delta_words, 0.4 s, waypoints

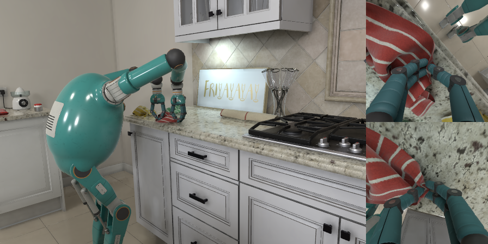R -35 310 1700, 1 100 -1, 89 -2 -46, 0, tips 0 -14 146, 12 5 148, -12 1 147. L -160 309 1794, 1 100 -1, -99 1 13, 0, tips 0 10 147, 12 -6 148, -12 -7 148. Base. Camera 1242, -1 19 98, 100 3 0

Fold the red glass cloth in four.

R left 1 down 4 near 1 tipaway 0 close 1t500528484i500478487m500480488 L down 3 away 1 tipaway 0t500470482i500524486m500524487 B500500500
